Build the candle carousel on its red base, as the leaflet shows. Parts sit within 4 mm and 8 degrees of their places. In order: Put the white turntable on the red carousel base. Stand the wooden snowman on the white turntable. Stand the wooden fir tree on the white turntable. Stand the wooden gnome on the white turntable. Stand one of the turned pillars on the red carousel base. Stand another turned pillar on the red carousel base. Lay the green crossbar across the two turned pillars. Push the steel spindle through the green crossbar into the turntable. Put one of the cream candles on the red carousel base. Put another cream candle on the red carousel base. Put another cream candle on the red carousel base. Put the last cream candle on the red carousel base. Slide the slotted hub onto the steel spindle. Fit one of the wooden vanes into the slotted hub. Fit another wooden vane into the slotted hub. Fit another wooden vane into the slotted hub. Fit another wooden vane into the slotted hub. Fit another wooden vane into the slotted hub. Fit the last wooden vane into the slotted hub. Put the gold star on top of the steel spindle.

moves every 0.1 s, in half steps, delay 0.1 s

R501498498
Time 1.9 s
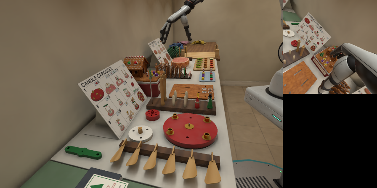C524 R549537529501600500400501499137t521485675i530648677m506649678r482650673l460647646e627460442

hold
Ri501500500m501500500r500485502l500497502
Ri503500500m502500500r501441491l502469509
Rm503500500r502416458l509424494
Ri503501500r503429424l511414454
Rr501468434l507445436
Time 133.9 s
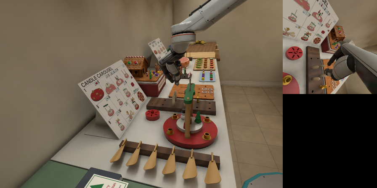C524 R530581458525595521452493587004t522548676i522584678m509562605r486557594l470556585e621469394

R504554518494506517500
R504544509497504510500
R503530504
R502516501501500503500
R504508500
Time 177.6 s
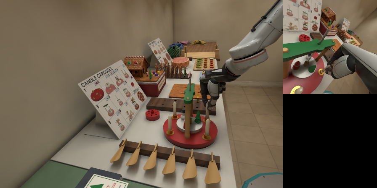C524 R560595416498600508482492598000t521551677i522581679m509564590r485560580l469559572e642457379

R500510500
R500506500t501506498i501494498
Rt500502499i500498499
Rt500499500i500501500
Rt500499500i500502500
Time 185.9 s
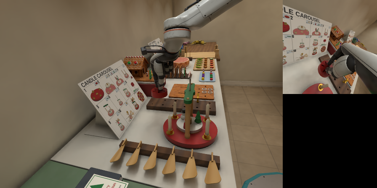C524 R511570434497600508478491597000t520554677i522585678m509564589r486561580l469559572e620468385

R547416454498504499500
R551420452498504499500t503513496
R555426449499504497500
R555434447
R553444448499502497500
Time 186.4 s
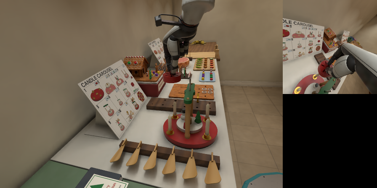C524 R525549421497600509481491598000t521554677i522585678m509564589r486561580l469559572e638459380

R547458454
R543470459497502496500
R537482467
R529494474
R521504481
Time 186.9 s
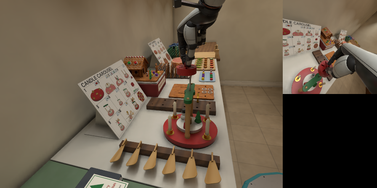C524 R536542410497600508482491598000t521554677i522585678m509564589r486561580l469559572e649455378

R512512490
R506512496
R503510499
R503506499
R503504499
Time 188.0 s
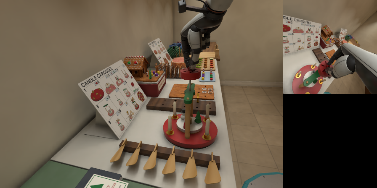C524 R537545409498600507484492598000t521554677i522585678m509564589r486561580l469559572e649455378

R502502496499512502500
R503504499499508502500t504513496
R503504499
R502504501500502500500
R502506501
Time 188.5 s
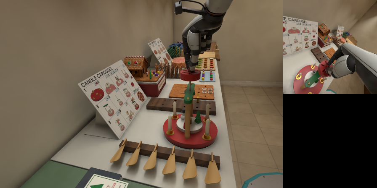C524 R537546408496600508492492599000t522554677i522585678m509564589r486561580l469559572e647456377

R502510501
R503512499
R504512500
R504512502
hold
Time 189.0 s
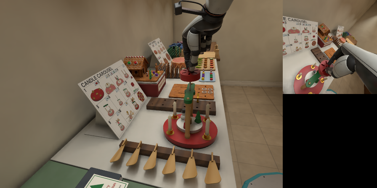C524 R537547408496600508492492599000t522555677i522585678m509564589r486561580l469559572e646456377

hold
hold
R504506502
R503500499
R502494501500500500500
R502490501
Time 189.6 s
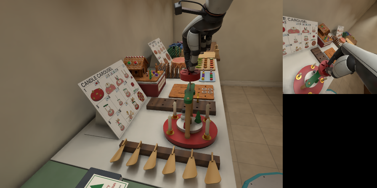C524 R537546408497600508492492599000t523554677i522585678m509564589r486561580l469559572e647456377

Rt501512496
hold
hold
hold
hold
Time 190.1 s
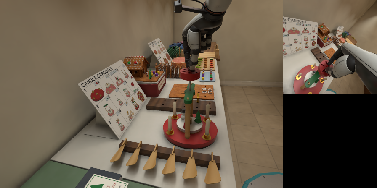C524 R537546408496600508492492599000t522554677i522585678m509564589r486561580l469559572e647456377

hold
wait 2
R502498501497498501500
hold
R504498502496496500500
R503500499496496500500
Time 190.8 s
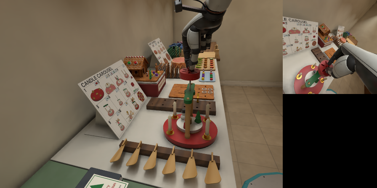C524 R537546408496600506491493599000t522554677i522585678m509564589r486561580l469559572e648456378

R502500501497496501500
R504500502497498501500
R504502502
R502504501
R502506501
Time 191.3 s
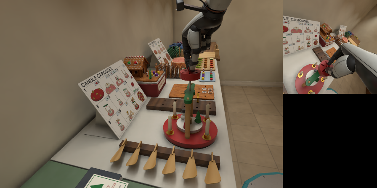C524 R537546408496600504489496599000t522554677i522585678m509564589r486561580l469559572e649456378

R502506501
hold
R502500501
hold
hold
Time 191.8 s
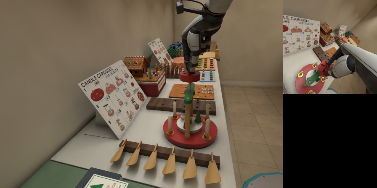C524 R537548408496600504489496599000t522554677i522585678m509564589r486561580l469559572e648456378

R503502499
R503508499
R502512501
R502514501
R504512502
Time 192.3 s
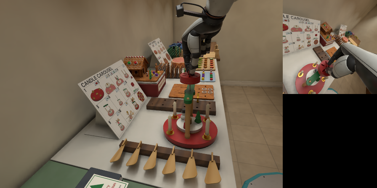C524 R537550408496600504489496599000t522554677i522585678m509564589r486561580l469559572e647456378

R504508502t500510497i501490497
Rt500503499i500497499
R502500501t500499500i500501500
Rt501499500i500501500
Rt501498500i500502500
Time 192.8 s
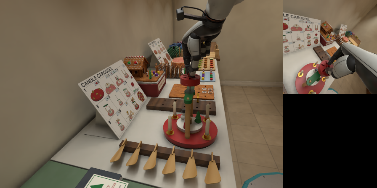C524 R537551408496600504489496599002t522553677i522587679m509564589r486561580l469559572e647456378

Rt501497500i500502500
Rt500492500i499505500m500499502r500499502l500499502
Rt499489500m500501505r500498506
Rt499490500m500500507r500498505l501497507
Rt499492500i499502499m500496508r500498509l501499504
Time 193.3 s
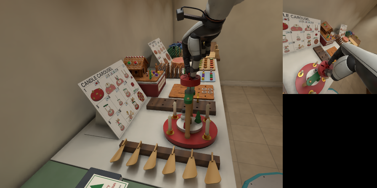C524 R537552408496600504489496599014t521543676i521592679m510564594r486559585l469557575e647456378

R502496501t500502500i501495499m499498512r500498509l501498509
R502486501m499499509
R498476499t501510498i501491498m499501502r500500501l501499503
R488474496t501512497i501489497m500500495r500500496l501501496
R475478492501498498500t500502501i500499501m500500501r500500501l500500501
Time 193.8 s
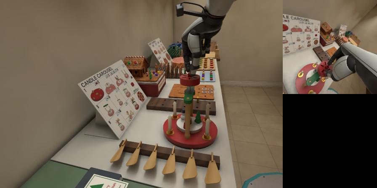C524 R536548407496600504489496599002t522549675i523583676m509562602r486557591l470556582e647456378

R457488488501494498500t500498501i500502501m500500503r500500501l500500502
R441498484501490498500t499494502i499505502m500501505r500500503
R428508479500484496500t499499500
R419516478501476494500
R418524477503470495500t500501500
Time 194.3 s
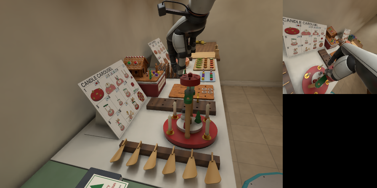C524 R519548402500600505476496597006t521547676i522586678m509562606r486557593l470556584e633461376

R421528479503466495500i500499500
R426534479503464495500
R428538479504466496500
R432542479504466496500
R434546480506464496500
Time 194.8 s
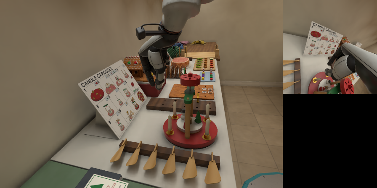C524 R499558396507599510447495584005t521548676i522585678m509562606r486557593l470556584e617471374

R436550481506464496500
R438552480505466498500
R440556481505466498500
R443558480505464498500
R446564482507464499500
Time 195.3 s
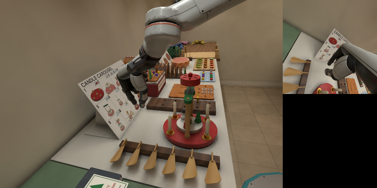C524 R482574391509598519422495562005t521548676i522585678m509562606r486557593l470556584e605482372

R450568484507466499500
R455570487506472501500
R461572489505476503500
R470568492503482504500
R482558496501490503500
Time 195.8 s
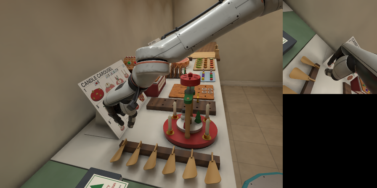C524 R470593387505596527409494540005t521548676i522585678m509562606r486557593l470556584e595495371

R492542498
R498528499498498504500
R500516500
R502508501
R502504501
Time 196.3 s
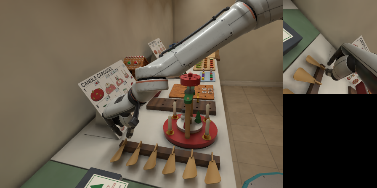C524 R468601387504596527408493539005t521548676i522585678m509562606r486557593l470556584e593498371

R502502501
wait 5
R504498502
hold
hold
hold
R502506501
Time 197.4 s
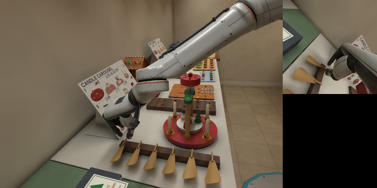C524 R468602387504596526408493539005t521548676i522585678m509562606r486557593l470556584e593498371

R501518498
R501526498
R501528498502498501500
R502522501
R502516501500500500500
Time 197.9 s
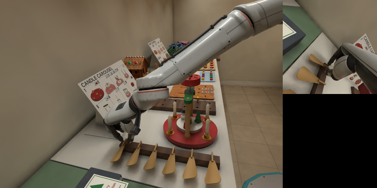C524 R468608386503596527408493538005t521548676i522585678m509562606r486557593l470556584e592501371

R502506501
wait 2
Rt500504500i500495500
hold
Rt500504500i500495500
R501500503t501504500i501495500
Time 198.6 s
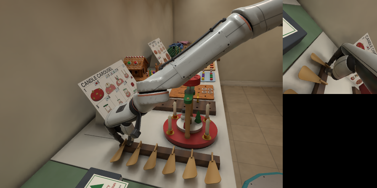C524 R468609386504596527408493538000t521551676i523581678m509562606r486557593l470556584e591502371

Rt501504500i501495500
Rt501505500i501494500
Rt500505500i500499500
Rt500503499i500496498m500500499
Rt501509497i502490496m500500496r500501497l501500498
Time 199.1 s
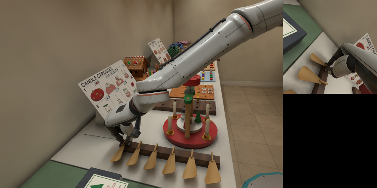C524 R468609386504596527408493538000t521554677i523577679m509562606r486557593l470556584e591502371

Rt502513495i503484494m500499495r500500496l501501496
R504494502t502514495i503484494m500500495r500500496
R502484501m500500495r500500496l501501496
R502474501m500500496r500500496l501501497
R503470499m500500496r500500496l500501497
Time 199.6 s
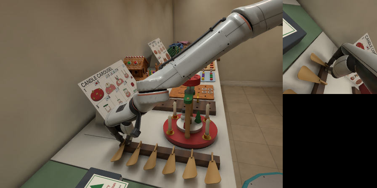C524 R468607386504596527408493538000t521555676i524576678m509562598r486557588l470557579e592501371

R504464500m500500496r499501496l500500497
R508454502500502500500m500500496r499501496l500501497
R515442505500506500500m500500496r500501496l500501497
R525436508500510500500m500500496r500501497l500501497
R534430513498516499500
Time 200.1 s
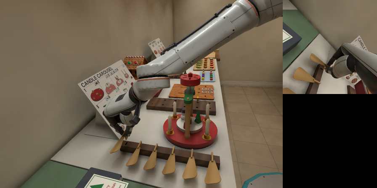C524 R470596387504596527409492541000t521555676i524576678m509562592r486558582l469558574e596493371

R546430516498524499500m500501497r499502498l500501498
R551432519498530499500
R555434519500534500500
R557440520501536498500m500501500r500502499
R560440519499538497500
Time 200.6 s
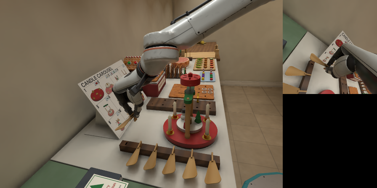C524 R483577391508597524422491563000t521555676i524576678m509563589r486560580l469560572e605482371

R562444520499536497500
R561446521501536498500
R563446522500538500500
R564446521499538497500
R565448521499536497500
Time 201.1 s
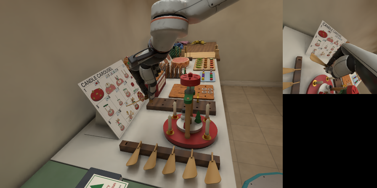C524 R499563397514597518448492585000t521555676i524576678m509564589r486561579l469560572e613475372

R567448522501536498500
R566450524501534498500
R564452523501532498500
R563456522499526497500
R559462521500520496500
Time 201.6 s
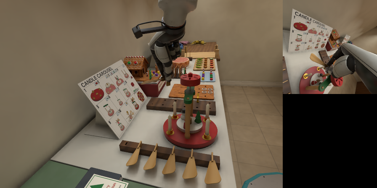C524 R517549403517598512477492597000t521555676i524576678m509564589r486561579l469560572e621468374

R552470517502514496500
R543478512
R535488511501504498500
R524500510
R514508507
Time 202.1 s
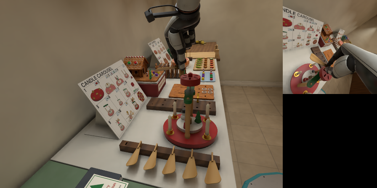C524 R528543407518598511486492599000t521555676i524576678m509564589r486561579l469560572e629463376

R507508504
R504506502
hold
hold
R503498499
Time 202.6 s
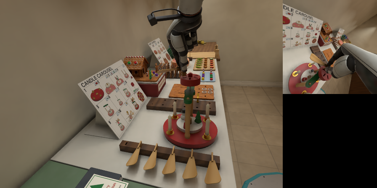C524 R529545407519598511486492599000t521555676i524576678m509564589r486561579l469560572e628463376

hold
hold
hold
R504500502500504500500t503514496i502485495
R504502500500506500500
R504504500500506500500
